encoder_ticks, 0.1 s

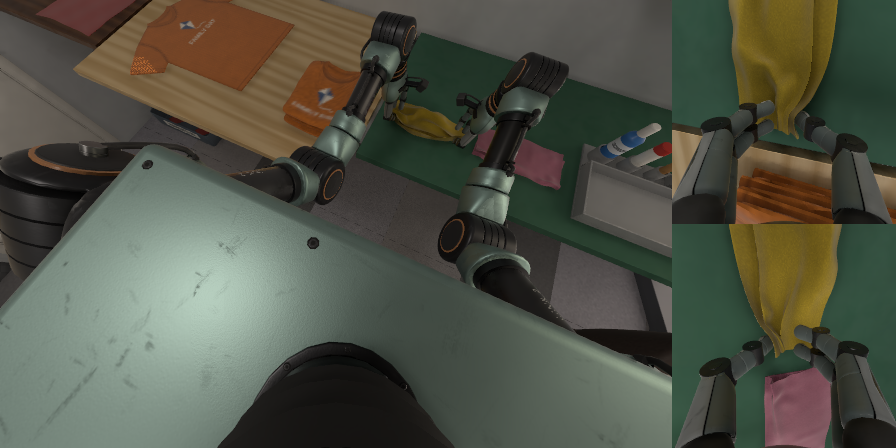R joints 40 -13 73 -4 -98 5, 657 -107 32, 26 14 -96, 97 0 26, 21, tips 0 -20 145, 12 19 146, -12 18 146. L joints 40 -14 72 -3 -97 5, 658 93 31, 26 -17 -95, -96 0 -26, 21, tips 0 20 146, 12 -18 147, -12 -19 147. Torso joints 631. Base. Camera 102 22 564, 28 14 -95, 43 -90 0
2501,1901,2882,2004,938,2100,21,0,-20,145,12,19,146,-12,18,146,2503,1893,2873,2018,948,2107,21,0,20,146,12,-18,147,-12,-19,147,631,0,0,2048

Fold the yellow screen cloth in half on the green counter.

2502,1900,2882,2003,936,2101,24,0,-23,146,12,22,146,-12,21,147,2503,1893,2874,2018,946,2107,24,0,21,146,12,-21,147,-12,-20,147,631,0,0,2048
